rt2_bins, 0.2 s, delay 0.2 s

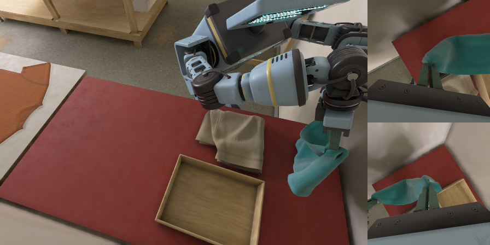R 655 -208 383, 50 4 -87, 37 -91 18, 4. L 571 1 258, 29 1 -96, 4 -100 0, 6. Base. Camera 635 -651 833, -45 27 -85, 52 85 0

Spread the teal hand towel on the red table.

0 118 120 136 136 125 116 241 126 138 150 128 117 126 240 128 128 128
